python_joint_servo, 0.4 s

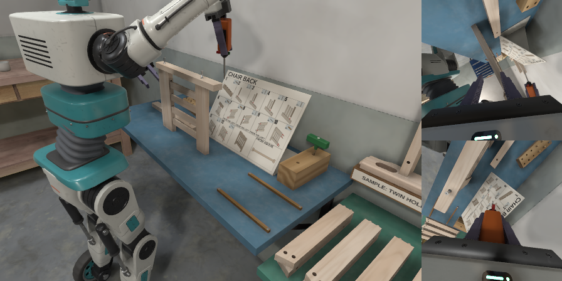R joints 138 40 -116 97 -70 94 -57, 478 -258 378, 19 -18 -97, 95 27 13, 42. L joints 87 53 -112 88 -10 66 51, 417 101 203, -27 -92 -30, 87 -36 32, 50. Torso joints 397. Base. Camera -370 -837 563, 69 53 -49, 61 -79 1
right.servo_j([2.405, 0.705, -2.033, 1.697, -1.217, 1.642, -0.991])
right.gripper.move(0.042)
left.servo_j([1.519, 0.929, -1.948, 1.531, -0.181, 1.155, 0.890])
left.gripper.move(0.050)
torso.move(0.397)
base.move(0.000, 0.000, 0.000)

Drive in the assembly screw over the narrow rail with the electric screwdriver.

right.servo_j([2.404, 0.705, -2.033, 1.700, -1.217, 1.640, -0.989])
right.gripper.move(0.032)
left.servo_j([1.332, 0.797, -1.946, 1.340, 0.021, 1.235, 0.891])
torso.move(0.399)
